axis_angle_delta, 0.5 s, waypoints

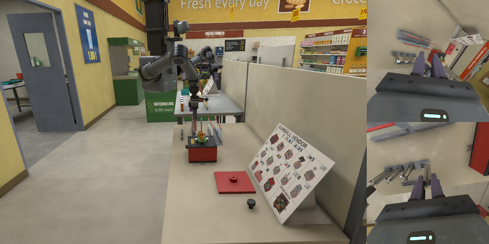R 337 -104 182, 0 0 -100, 43 -90 0, 19. L 405 193 416, 37 -43 -82, 53 -63 57, 20. Base. Camera 895 -1457 631, -41 85 -32, 90 43 -3

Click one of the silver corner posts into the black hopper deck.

right position: 11.0 -12.8 9.7; rotation: -0.11 0.92 -0.37 0.1; gripper: 0.0
left position: 0.0 0.0 0.0
base: 0.0 0.0 0.0
